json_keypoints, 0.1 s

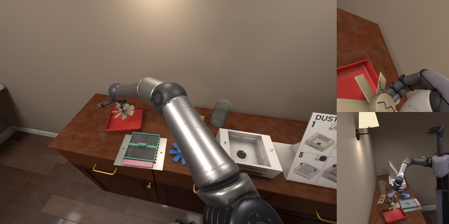R 699 -136 967, 0 0 -100, 97 -26 0, 31, tips 13 16 104, 20 60 105, 6 60 106, -8 36 47. Base. Head -34 46. Camera 118 -47 1485, 58 -38 -72, -55 -83 0
{"arm": {"points": [699.0, -136.1, 1087.4, 674.4, -129.6, 967.4, 723.6, -142.8, 967.4], "thumb": [12.9, 16.2, 104.3], "index": [20.1, 59.5, 105.2], "middle": [5.5, 59.8, 105.6], "ring": [-8.5, 36.0, 47.1]}, "base": [0.0, 0.0, 0.000], "head": [-0.585, 0.798]}

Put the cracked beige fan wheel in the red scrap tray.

{"arm": {"points": [699.7, -135.3, 1087.0, 682.5, -130.9, 967.0, 717.2, -140.1, 967.0], "thumb": [14.6, 37.3, 98.5], "index": [19.0, 49.2, 102.3], "middle": [5.0, 49.2, 101.4], "ring": [-8.4, 36.1, 47.2]}, "base": [0.1, 0.1, 0.000]}
